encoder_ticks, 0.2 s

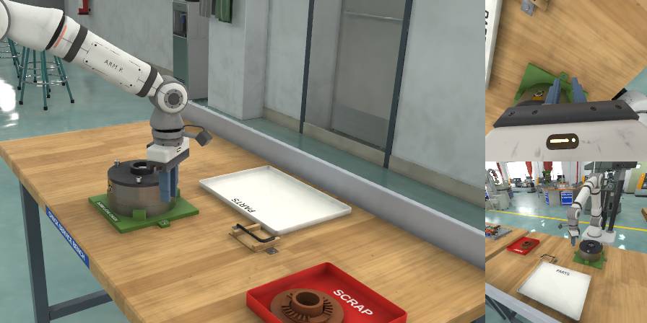R joints 6 16 105 0 59 45, 542 -50 86, 0 0 -100, -78 -63 0, 22. Torso joints 347. Camera 98 -1075 580, 49 80 -35, 86 -51 4
2115,2235,3241,2048,2717,2560,22,347

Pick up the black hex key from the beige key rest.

2153,2273,3188,2088,2763,2548,22,347
